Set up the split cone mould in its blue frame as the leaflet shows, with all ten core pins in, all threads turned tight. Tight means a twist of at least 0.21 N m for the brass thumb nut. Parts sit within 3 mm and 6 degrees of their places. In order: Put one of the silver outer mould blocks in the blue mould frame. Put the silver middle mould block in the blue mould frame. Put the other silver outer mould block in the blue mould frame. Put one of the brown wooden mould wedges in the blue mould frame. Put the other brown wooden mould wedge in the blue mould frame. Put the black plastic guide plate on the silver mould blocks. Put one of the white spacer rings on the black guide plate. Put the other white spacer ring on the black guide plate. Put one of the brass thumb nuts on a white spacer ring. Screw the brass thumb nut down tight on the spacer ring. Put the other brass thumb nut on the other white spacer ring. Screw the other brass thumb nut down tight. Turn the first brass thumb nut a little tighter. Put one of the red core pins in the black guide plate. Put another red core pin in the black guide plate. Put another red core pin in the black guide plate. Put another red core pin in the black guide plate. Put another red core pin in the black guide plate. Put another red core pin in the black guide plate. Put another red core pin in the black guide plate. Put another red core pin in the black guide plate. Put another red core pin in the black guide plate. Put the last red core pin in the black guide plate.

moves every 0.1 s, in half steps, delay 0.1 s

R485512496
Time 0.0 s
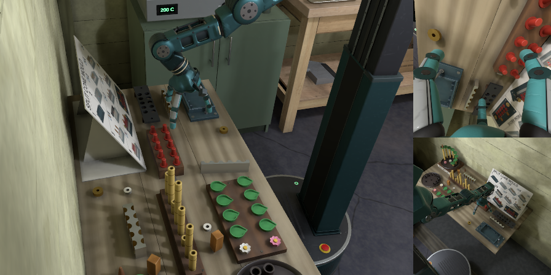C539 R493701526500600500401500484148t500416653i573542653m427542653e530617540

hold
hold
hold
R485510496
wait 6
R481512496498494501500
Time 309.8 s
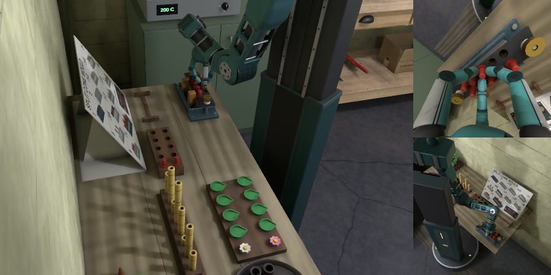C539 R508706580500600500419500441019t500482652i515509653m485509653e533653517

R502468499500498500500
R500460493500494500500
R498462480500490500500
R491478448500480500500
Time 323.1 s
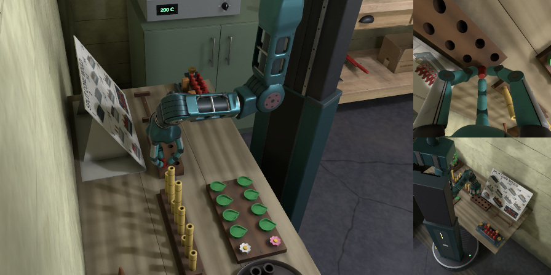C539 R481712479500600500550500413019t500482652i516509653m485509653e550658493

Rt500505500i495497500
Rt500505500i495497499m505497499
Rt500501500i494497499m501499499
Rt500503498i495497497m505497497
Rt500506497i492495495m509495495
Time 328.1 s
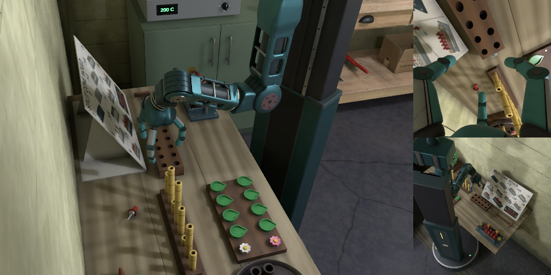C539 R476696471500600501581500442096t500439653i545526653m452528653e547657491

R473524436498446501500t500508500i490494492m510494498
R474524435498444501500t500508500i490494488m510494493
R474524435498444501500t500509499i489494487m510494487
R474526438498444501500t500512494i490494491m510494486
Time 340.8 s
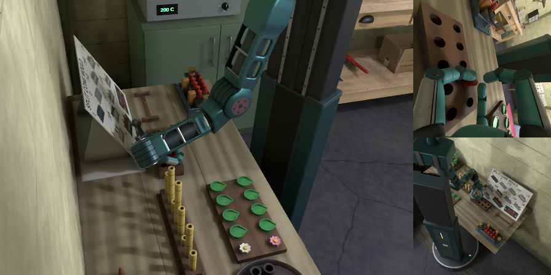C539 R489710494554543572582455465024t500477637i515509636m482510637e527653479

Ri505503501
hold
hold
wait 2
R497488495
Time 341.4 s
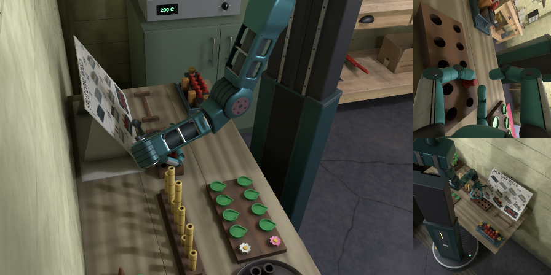C539 R489710494554543572582455465030t500477637i520511637m479512637e527653479

R491476487i501500500
R487472482
R490474485
R494484492
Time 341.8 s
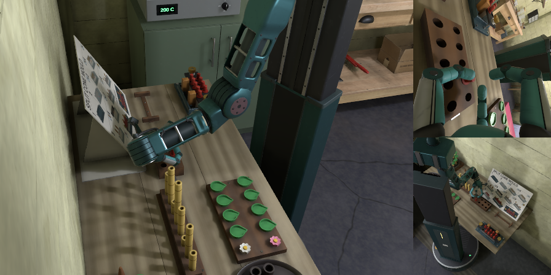C539 R486706491554543572582455466030t500477637i520512637m479512637e525653478

hold
hold
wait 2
Rt500493506i506504506m494503506
Rt500478514i522513515m478513515
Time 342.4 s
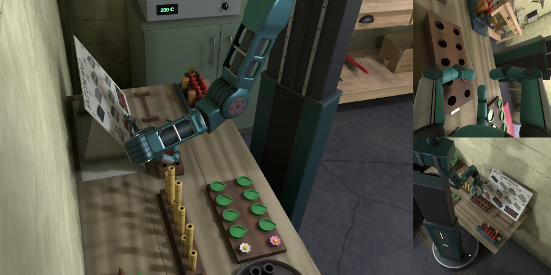C539 R486704490554543572582455465031t500476637i520512637m479512637e525652478

Rt500457516i537521516m463521516
Rt500453509i543525508m457525508
Rt500464501i529517501m471516501
Rt500481498i517510498m483510498
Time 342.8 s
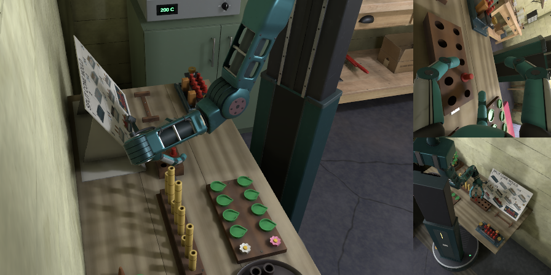C539 R486704490554543572582455465127t500428654i562536654m438536654e524652478

hold
hold
Rt500499500
hold
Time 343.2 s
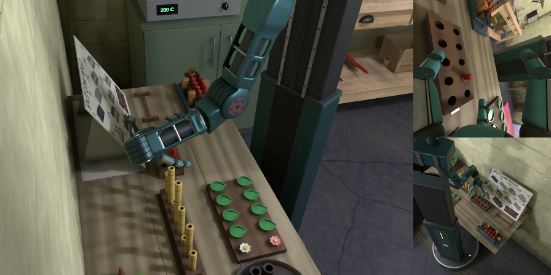C539 R486704490554543572582455465148t500416652i573542652m427542653e525652478

R503498501t500506500i497499500m503498500
R501488502501502504500t500512500i493496500m508496500
R502478503498504511500t500512500i490494500m510494500
R503478505494508523500t500509500i490494500m509495500
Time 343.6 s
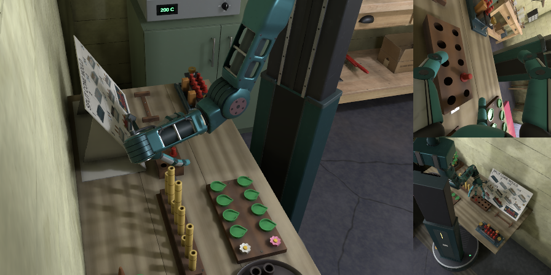C539 R486702490553546571583458465133t500427653i566538653m434538653e526653478

R505484504493514536500t500505500i490494500m509495500
R505486504491520543500t500504500i490494500m509495500
R503486505490524546500t500505500i490494500m509495500
R503486505489526544500t500506500i490494500m509495500
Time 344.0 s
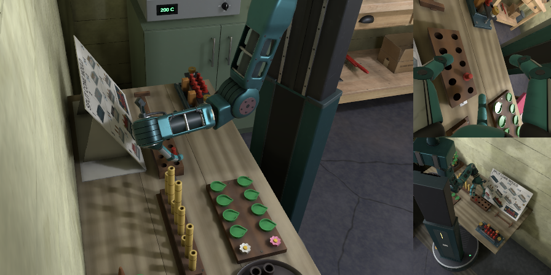C539 R486699490545566560587482454111t500434653i553531653m445531653e533655483

R503488505488528542500t500507500i490494500m509495500
R506494505487530541500t500508500i490494500m509495500
R507500507486532539500t500508500i490494500m510494500
R506506508485534537500t500508500i490494500m510494500
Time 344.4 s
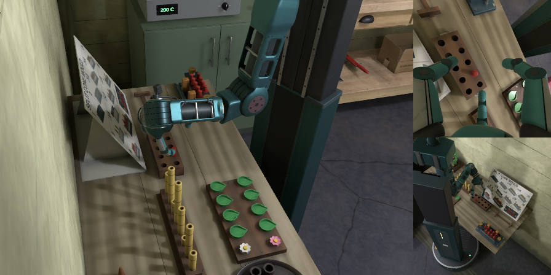C539 R486697491533584543577503436087t500443653i541524653m456525653e540657488

R506510508483534536500t500508500i489494500m510494500
R506512508482536534500t500509500i489494500m511494500
R506512505481536533500t500512500i489494500m511494500
R506512505477536530500t500512500i489494500m511493500
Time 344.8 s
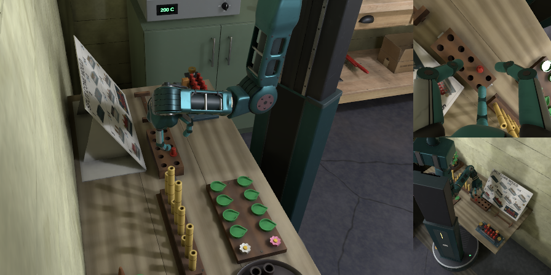C539 R487700491518596523554510417059t500455653i528516653m469518653e547657492

R505512507476536529500t500513500i489494500m511493500
R503512505479534522500t500513499i493496499m512493499
R503512505483528517500t500513499i495497499m506497499
R502510503486520512500t500513500i496498500m505497500
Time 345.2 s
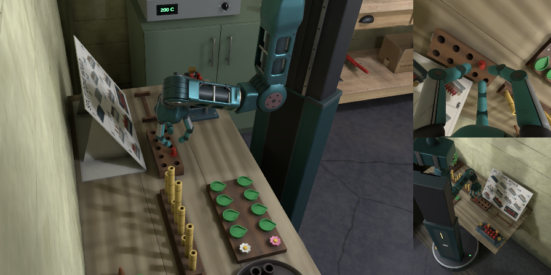C539 R487702492504600505530503405031t500472652i519511652m482511653e553657494

R502506503490512507500t500501500i497499499m503498499
R504504502495506503500t500503498i492495497m508495497
Rt500504500i499500500m501500500
Rt500504499i498499499m502499499
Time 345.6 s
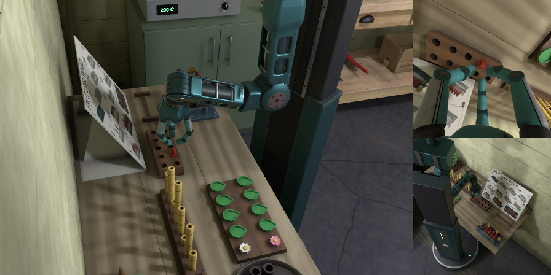C539 R487703492500600500524500403018t500478652i513507651m487508651e555657495

Rt500505499i497498498m504498498
Rt500502501i502501501m498501501
Rt500501500i499500500m501500500
R501508502t500499501i504502502m496502502
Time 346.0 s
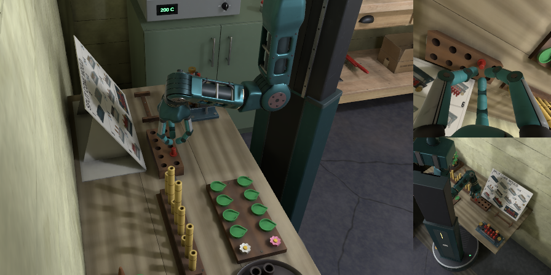C539 R487703492500600500524500403016t500482652i513508651m487508651e555657495

R499522503
R501532504t500500501
R502534503
R501530502
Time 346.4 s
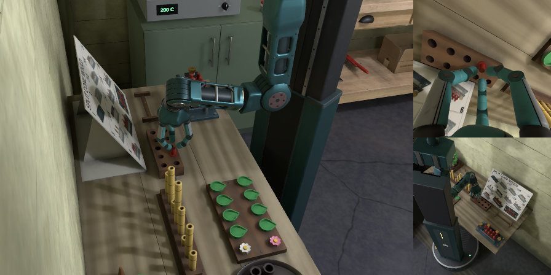C539 R487709492500600500524500403020t500482653i516509652m485509652e556657495

R501524502
R502516503
hold
hold
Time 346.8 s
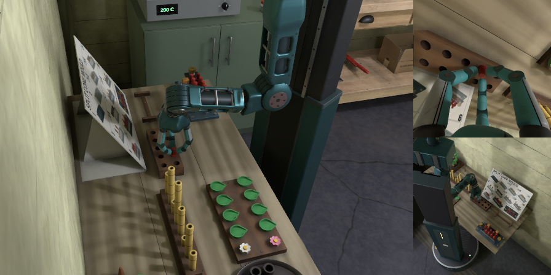C539 R487712492500600500525500403020t500482653i516509652m485509652e556657495

hold
Rt500506500i496498500m504498500
R501502502
Rt500506500i496498500m504498500
Rt500506500i496498500m504497500
Rt500502499i498499499m502499499
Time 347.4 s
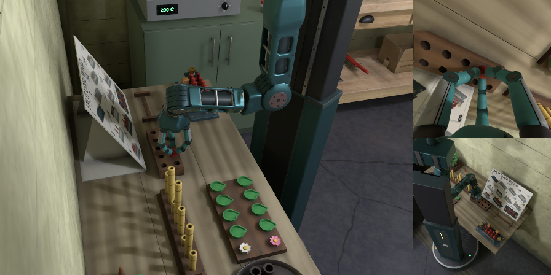C539 R487712492500600500525500403011t500487653i513507653m488507653e556657495

Rt500505497i494497497m506497497
Rt500508495i490494494m510494494
Rt500509495i489494493m511494493
R501490502
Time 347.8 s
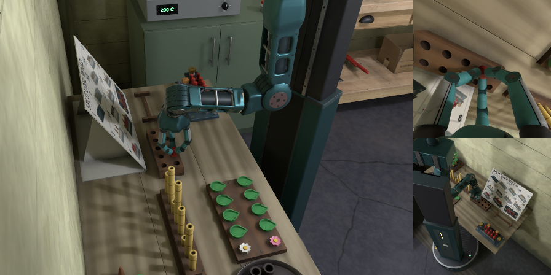C539 R487712492500600500525500403009t500489652i512507652m489507652e556657495

R501472502i490494494
R502450503
R502428503500504500500
R507426517501510504500
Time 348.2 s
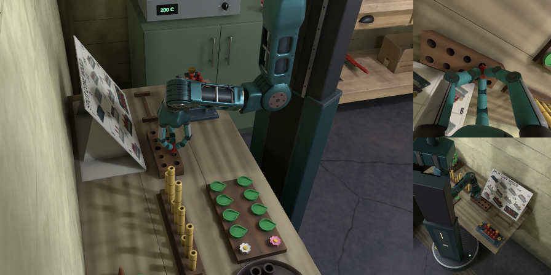C539 R487704492500600500524500403008t500489652i512507652m489506652e555657494

R516440540501518512500
R523460562501526512500
R529480577501532504500
R529492584500534500500
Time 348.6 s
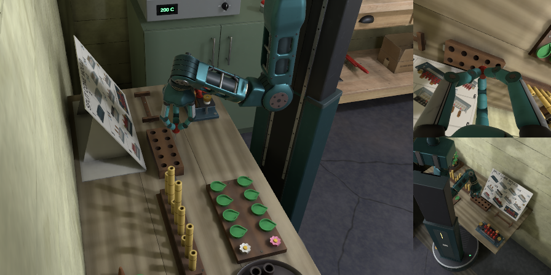C539 R490692501493600501508501400008t500489652i512507652m489506652e559657494

R528496585501534497500
R529498584501536494500
R529496584499536496500
R528496585499534496500
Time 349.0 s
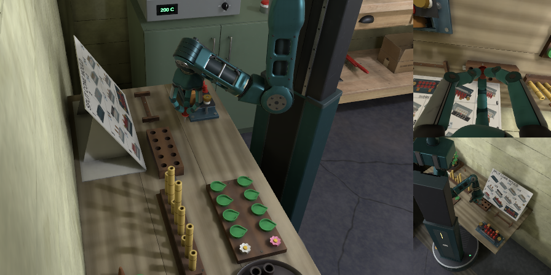C539 R496690520496600502481501402008t500489652i512507652m489506652e557657491

R529496587501534497500
R529496587502536499500
R529496587502536499500
R529496587502536499500
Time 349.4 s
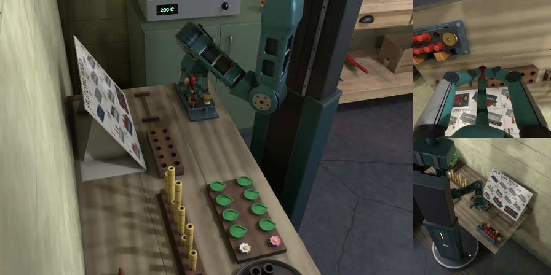C539 R503689538497600502456500410008t500489652i512507652m489506652e549658493

R529494587502536499500
R529496587502534499500
R529496587502534499500
R526508577499530498500
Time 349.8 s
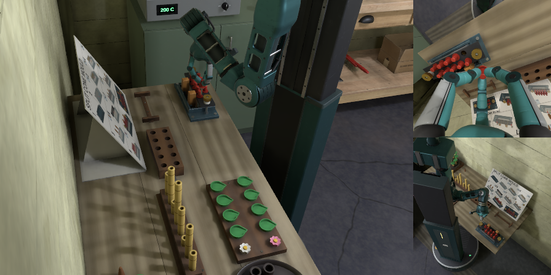C539 R509687557498600502434501425008t500489652i512507652m489506652e541657502

R520530554496522498500
R511540529496512498500
R505538511498506497500
R502526503
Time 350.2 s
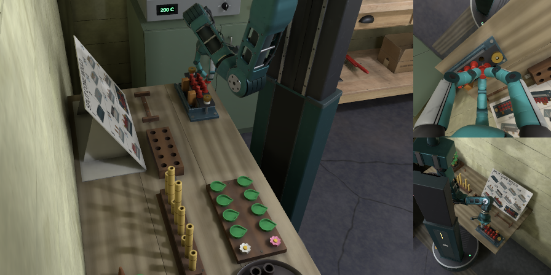C539 R512693567500600500424500435008t500489652i512507652m489506652e539656507

R500512500
hold
hold
hold
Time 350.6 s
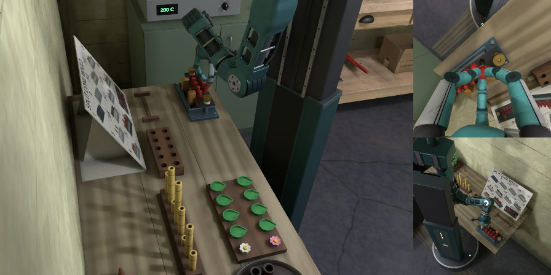C539 R512695567501600500423500436008t500489652i512507652m489506652e539656507

R504520502
R505538504i490495495m510495495
R504540502
R503534501
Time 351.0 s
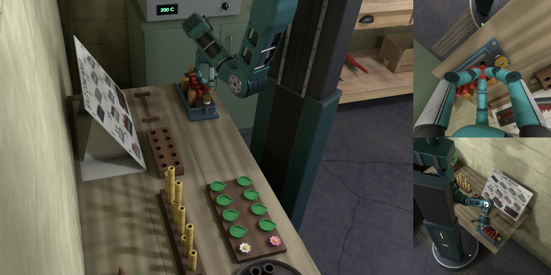C539 R513701567501600500423500436009t500489652i512507652m489506652e540656506

R503526501i489495494m511495494
R501520502i489495494m511495494
R502514503i489495494m511495494
R501510502i489495494m511495494
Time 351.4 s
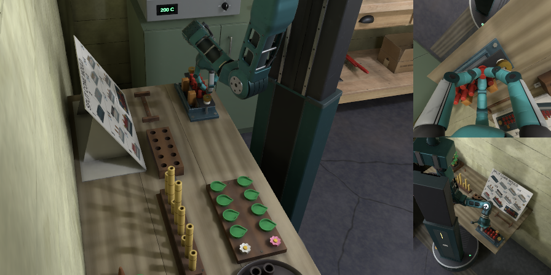C539 R513706567501600500423500436008t500489652i512507652m489506652e540656505

R501508502i489495494m511495494
Ri489495495m511495495
Ri489495495m511495495
Ri489495494m511495494
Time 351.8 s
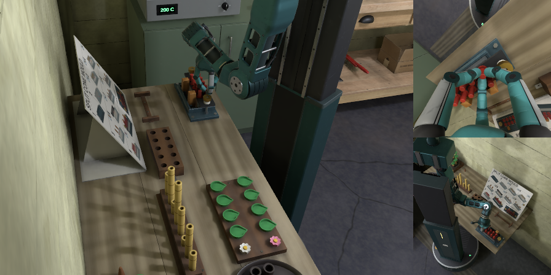C539 R513706567501600500423500436009t500489652i512507652m489506652e540656505

Rt500506497i492496496m508497496
Rt500502499i497499499m503499499
Rt500499500i501500500m499500500
Rt500499500i501501500m499501500
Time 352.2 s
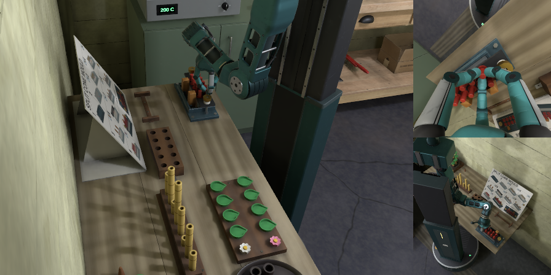C539 R513706567501600500423500436011t500488653i513507652m488507653e540656505

Rt500498500i502501500m498501500
Rt500498500
Rt500497500i503502500m497502500
Rm498501500
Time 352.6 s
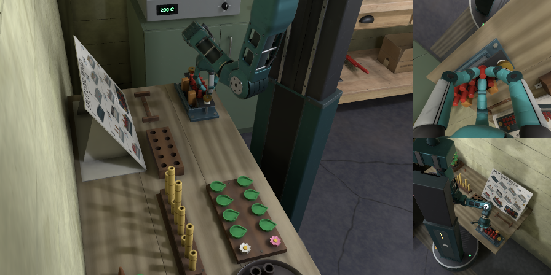C539 R513706567501600500423500436015t500485653i514508652m486508653e540656505

hold
hold
R503500501
R503486501i503502500
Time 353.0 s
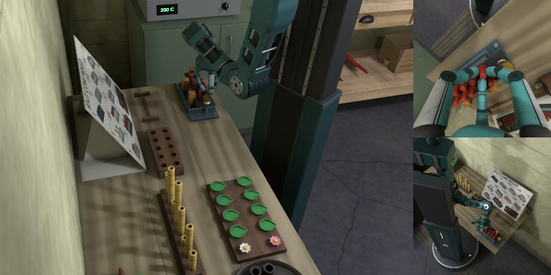C539 R513706567501600500423500436018t500484653i515509652m485509653e540656505

R501470502i502501500
R499452503t500498500i499500500
R499440506
R496434515
